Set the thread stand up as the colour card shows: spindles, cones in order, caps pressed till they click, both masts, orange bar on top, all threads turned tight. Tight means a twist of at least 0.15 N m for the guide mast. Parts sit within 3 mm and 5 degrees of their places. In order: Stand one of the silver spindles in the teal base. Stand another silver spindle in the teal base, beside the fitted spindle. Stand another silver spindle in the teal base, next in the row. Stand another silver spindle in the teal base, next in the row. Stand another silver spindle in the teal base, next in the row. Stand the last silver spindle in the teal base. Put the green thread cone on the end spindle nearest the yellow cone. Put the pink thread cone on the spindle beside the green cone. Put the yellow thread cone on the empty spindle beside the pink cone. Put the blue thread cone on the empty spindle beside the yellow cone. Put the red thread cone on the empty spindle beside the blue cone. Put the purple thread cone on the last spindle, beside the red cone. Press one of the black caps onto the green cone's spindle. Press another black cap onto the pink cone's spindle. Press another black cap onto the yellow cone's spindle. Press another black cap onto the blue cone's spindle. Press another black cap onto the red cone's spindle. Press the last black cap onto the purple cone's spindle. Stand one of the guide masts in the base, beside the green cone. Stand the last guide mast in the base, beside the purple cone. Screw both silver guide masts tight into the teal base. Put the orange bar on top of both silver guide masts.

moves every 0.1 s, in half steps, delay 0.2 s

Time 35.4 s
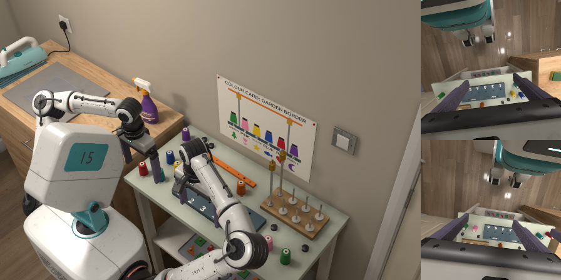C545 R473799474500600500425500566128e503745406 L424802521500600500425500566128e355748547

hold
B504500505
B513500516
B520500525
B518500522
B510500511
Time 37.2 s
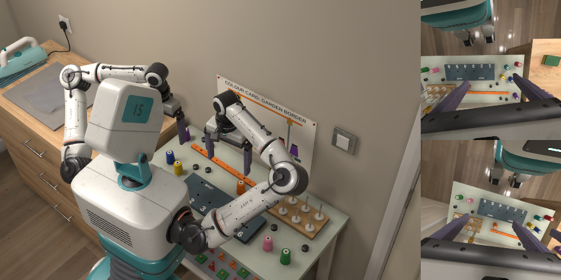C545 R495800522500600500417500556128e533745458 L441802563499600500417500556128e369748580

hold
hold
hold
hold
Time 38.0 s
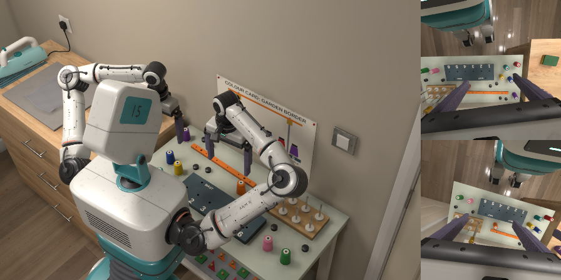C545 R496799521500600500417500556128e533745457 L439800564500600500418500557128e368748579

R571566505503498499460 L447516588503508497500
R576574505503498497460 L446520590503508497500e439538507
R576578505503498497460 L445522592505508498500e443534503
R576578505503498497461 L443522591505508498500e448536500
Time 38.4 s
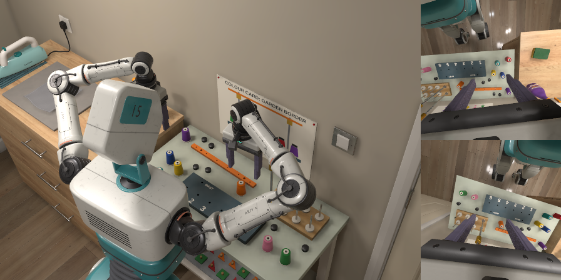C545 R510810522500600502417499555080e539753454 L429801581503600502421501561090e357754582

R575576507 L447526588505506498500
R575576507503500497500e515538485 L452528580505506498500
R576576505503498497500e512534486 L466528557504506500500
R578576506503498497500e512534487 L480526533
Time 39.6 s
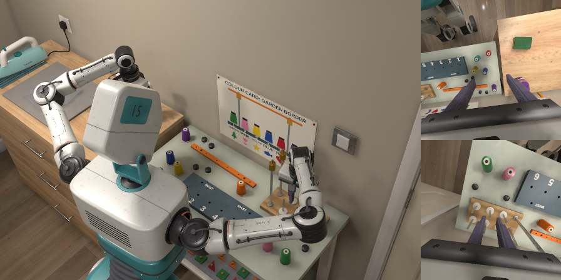C545 R556859525504600507415500553030e548778446 L413811607505600506426500567090e341767582

hold
hold
hold
R501512503
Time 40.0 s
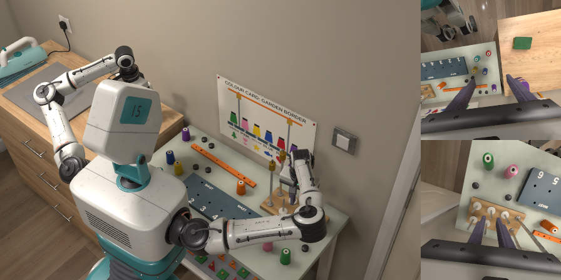C545 R556861525505600507415500553030e548778447 L413811607505600506426500567090e341767582

R500524504
R501534503
R502538501
R500534500
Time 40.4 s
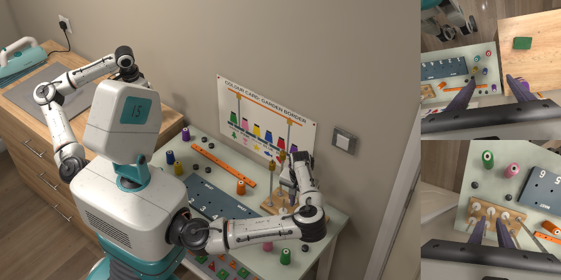C545 R556864526505600507415500553030e549779448 L413811607505600506426500567090e341767582

R500522500
R500510500
hold
hold
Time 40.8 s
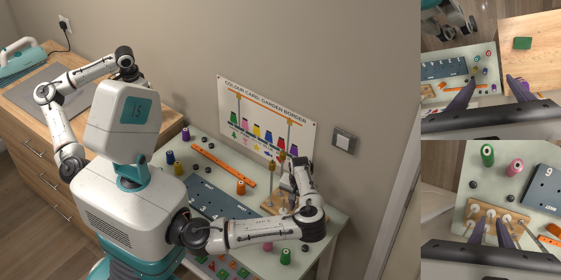C545 R557871526505600507415500553030e549782449 L413811607505600506426500567090e341767582

R500500500500500500470
hold
hold
hold
hold
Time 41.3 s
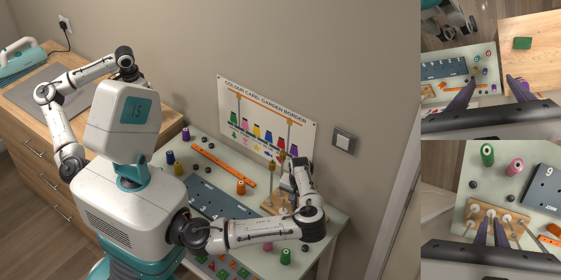C545 R557871526505600507415500553007e549782449 L413811607505600506426500567090e341767582

hold
R500498500
R500486500
R496472498
R484458498
R465454495500498500500e496478488
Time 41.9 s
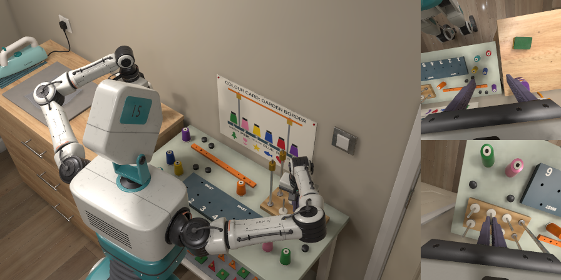C545 R557870526505600507415500553006e549782449 L413811607505600506426500567090e341767582

R435464491500494500500e496478488
R408478486499492502500e497486492
R396490486499492502500e498490499
R392498484499492502500e497492512
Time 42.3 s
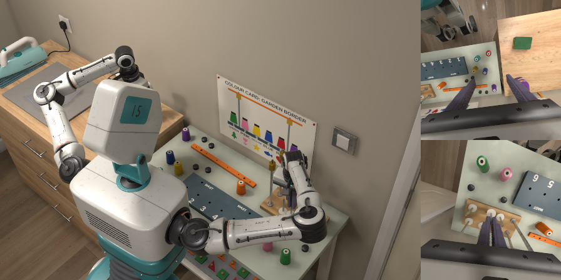C545 R548861525505600508414500551006e548778446 L413811607505600506426500567090e341767582

R392500489499492502500e497488523
R393500493499492502500e496486535
R392500501499490502500e493482553
R392502510499490502500e488480571
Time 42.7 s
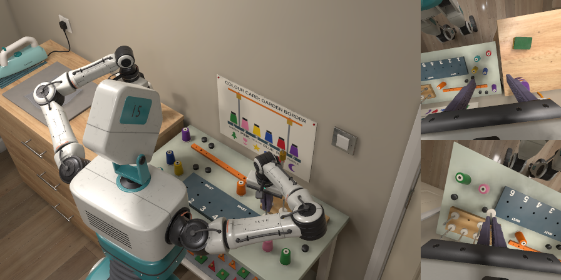C545 R525860522505600508411500545006e548775448 L413811607505600506426500567090e341767582

R394502522499490502500e482480588
R397500531501490503500e472480596
R401500542502492501500
R405500552500492500500
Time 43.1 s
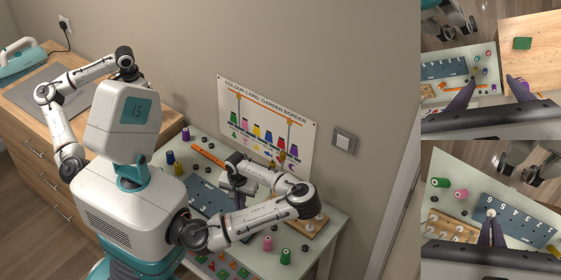C545 R501860524504600508408501539006e545771464 L413811607505600506426500567090e341767582

R412500561499490502500
R417498570501490503500
R423498577502490501500e438502583
R430500582502492501500e435504575
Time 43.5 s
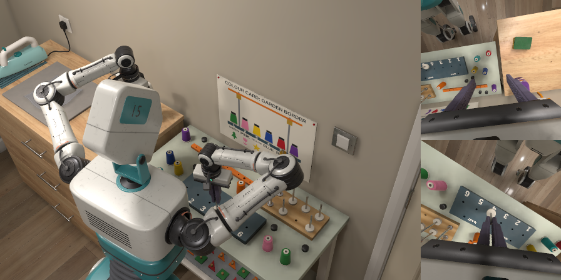C545 R480860535504600507405501532006e535768488 L413811607505600506426500567090e341767582

R434500588502492501500e436512567
R440500590502492501500e434518562
R441506586502492501500e432522556
R446512579502492501500e435526549
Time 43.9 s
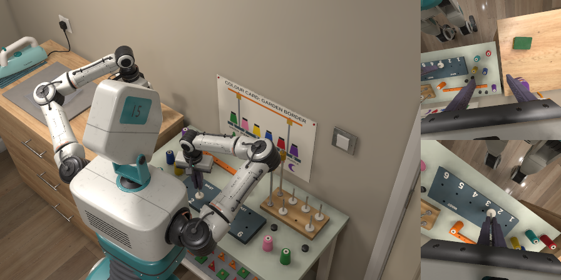C545 R464860553503600508403501526006e520770505 L413811607505600506426500567090e341767582

R464520557502494501500
R482524534
R496516516
hold
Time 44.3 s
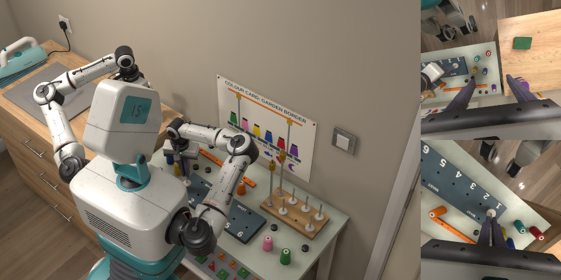C545 R452862569502600507402500521006e506776517 L413811607505600506426500567090e341767582

R502500501
hold
hold
hold
hold
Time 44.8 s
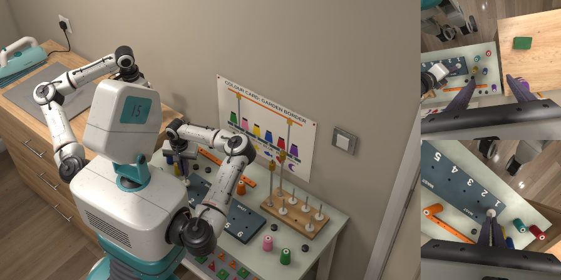C545 R452865571502600508402500521006e504778517 L413811607505600506426500567090e341767582

R500502500
R502504501
R502506501
R501506503
R499506502
R500506500
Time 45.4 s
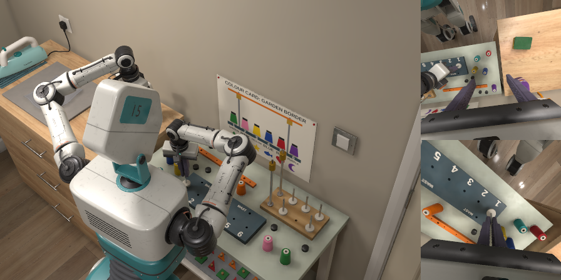C545 R452865571502600508402500521006e505778518 L413811607505600506426500567090e341767582

R500506500
R500506500
R500506500
R500506500
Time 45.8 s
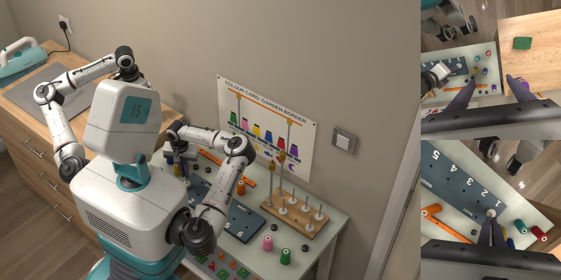C545 R452867572502600508402500521006e504779518 L413811607505600506426500567090e341767582

R500508500
R500508500
R500508500
R500506500
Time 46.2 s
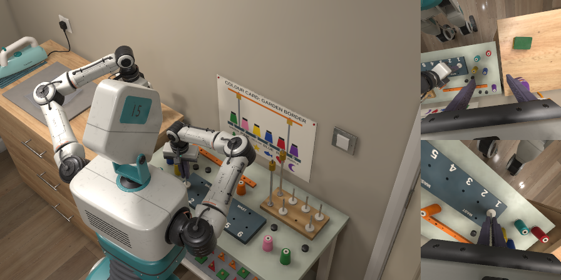C545 R452868572502600508402500521006e504780518 L413811607505600506426500567090e341767582

R500506500
R500508500
R500506500
hold
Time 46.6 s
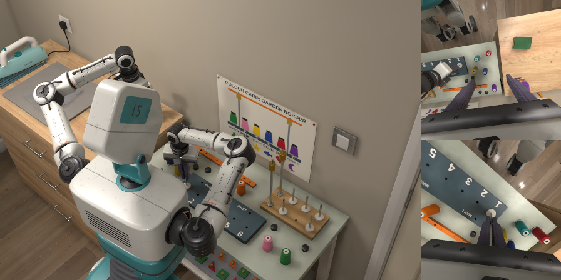C545 R452870572502600508402500521006e504781518 L413811607505600506426500567090e341767582

hold
R500504500500500500516
hold
hold
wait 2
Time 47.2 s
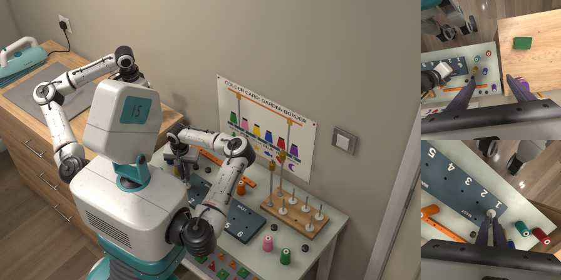C545 R452871572502600508402500521021e504781518 L413811607505600506426500567090e341767582

R500498500
R500488500
R500470500
R503452497e506470491
R507440494e510462487
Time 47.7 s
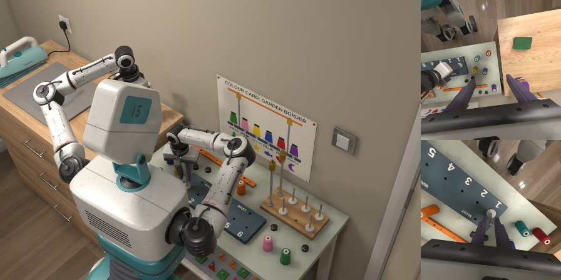C545 R452870572502600508402500521022e504781518 L413811607505600506426500567090e341767582

R524446479500500500508e527462476
R549460459
R569472442503500499500
R578484435
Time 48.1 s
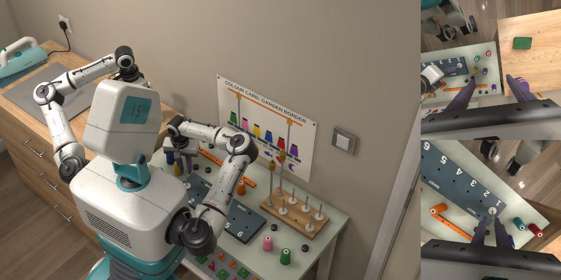C545 R454858569502600509402500521022e507773515 L413811607506600506426500567090e341767582

R583490434
R587492436500500500500e571486421
R590492439503500499500
R591490446
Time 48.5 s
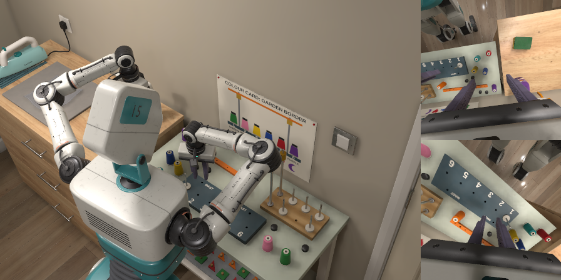C545 R471854556502599511402500521030e525769501 L413811607506600506426500567090e341767582

R594490454501500498500
R598492460e545504410
R601492465501500498500
R602490472503500499500
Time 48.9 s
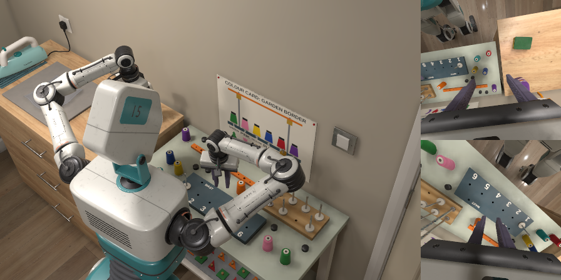C545 R491851544502599513402500520030e539769480 L413811607506600506426500567090e341767582

R603490480
R605492487501500498500
R604496493501500498500e510512448
R606500496501500498500e507510455
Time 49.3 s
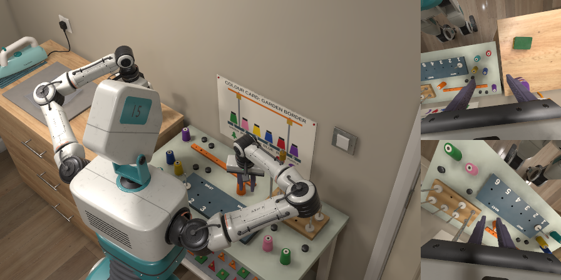C545 R514849537502599515402499520030e546772461 L413811607506600506426500567090e341767582

R600514498503500499500
R587540499
R561552499502500496500
R529548499
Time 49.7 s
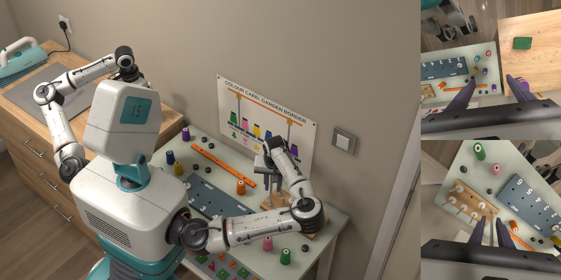C545 R537850536502599516402499520030e548776451 L413811607506600506426500567090e341767582

R509532499
hold
hold
R499500502
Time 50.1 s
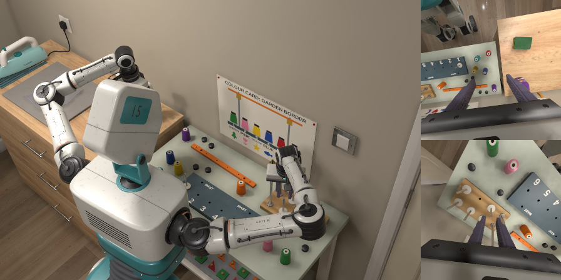C545 R545860535503599517402500520030e549781450 L413811607506600506426500567090e341767582

hold
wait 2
R500510500
R500524500
R500536500499502502500
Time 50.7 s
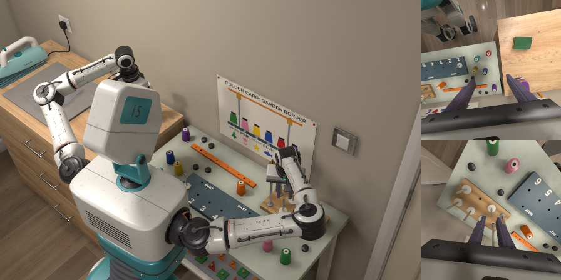C545 R545860536504598517402500520030e549781450 L413811607505600506426500567090e341767582

R500540500e501508509
R500532500
R499522502
R500512500
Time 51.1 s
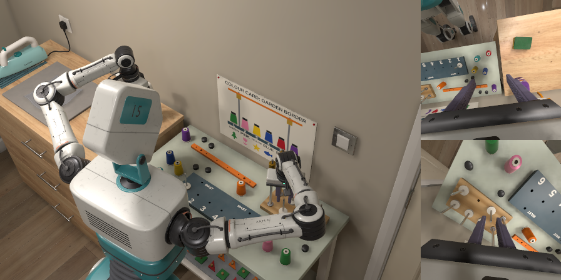C545 R545867536503599517402500521030e549783452 L413811607505600506426500567090e341767582

hold
hold
R500500500501500498470
hold
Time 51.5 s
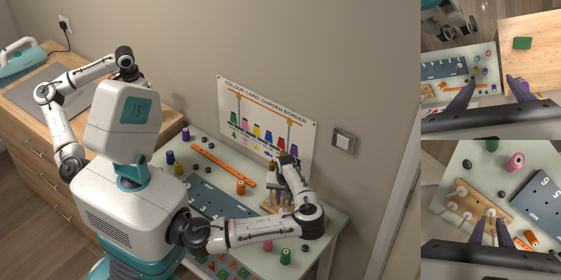C545 R545870536503599517402500521030e549784452 L413811607505600506426500567090e341767582

hold
hold
hold
hold
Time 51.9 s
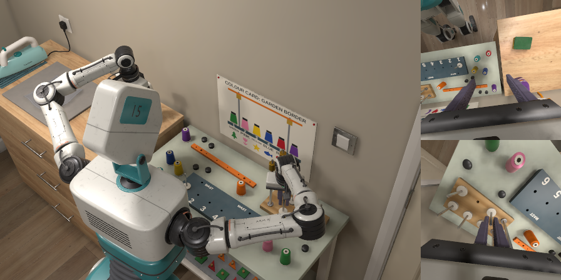C545 R545870536504598517402500521006e549784452 L413811607505600506426500567090e341767582

R500496500
R500486500
R497472501
R494458500
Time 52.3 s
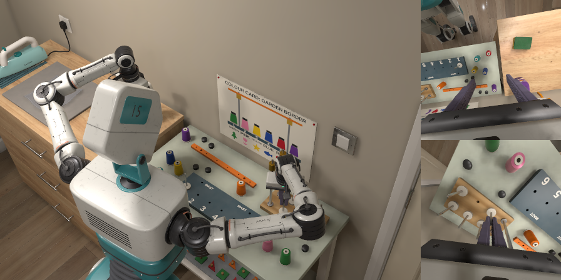C545 R545870536504598517402500521006e549784452 L413811607505600506426500567090e341767582

R486448498
R458448496
R429456493e496474500
R411474492e495476511
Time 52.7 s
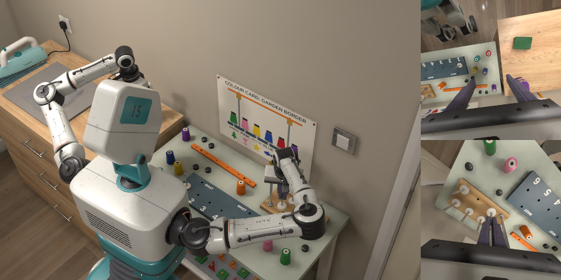C545 R542860536504598517402500521006e549781451 L413811607505600506426500567090e341767582

R402492490e496484520
R400502496e495486535
R400506502e494490547
R400506511e487484564
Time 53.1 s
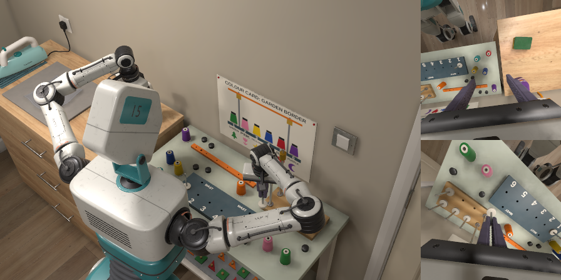C545 R522855534505598517402501521006e548776453 L413811607505600506426500567090e341767582

R402506518
R403506525
R407506533
R409506543e459492591
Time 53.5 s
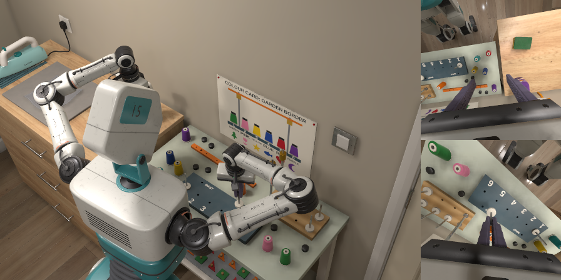C545 R500857537505598517402501521006e545773467 L413811607505600506426500567090e341767582

R412506551e450492590
R416504557e446498584
R421506561e442504580
R426512559e443510572
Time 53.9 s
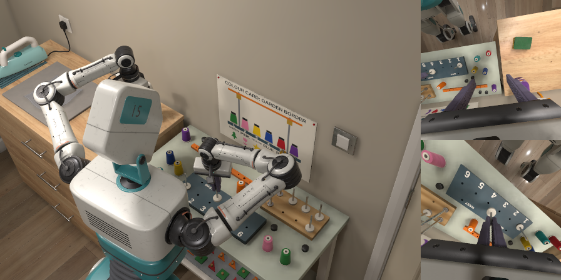C545 R480858547504599516402501521006e535771488 L413811607505600506426500567090e341767582

R433518553e445516562
R454522538e462516541
R476524521e481512520
R493516508
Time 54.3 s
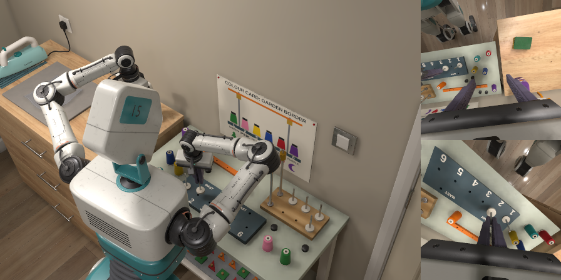C545 R465861559504599516402501521006e522773505 L413811607505600506426500567090e341767582

hold
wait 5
R499502502
R499504502
R500506500
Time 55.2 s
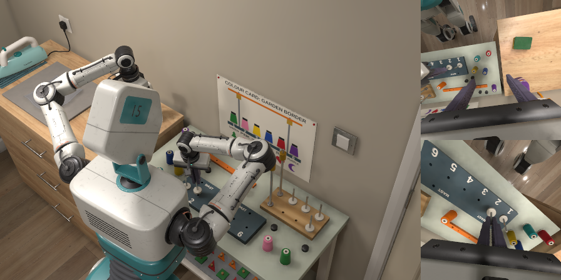C545 R463864561504598517402500521006e519775508 L413811607505600506426500567090e341767582

R500506500
R500506500
R500506500
R500506500
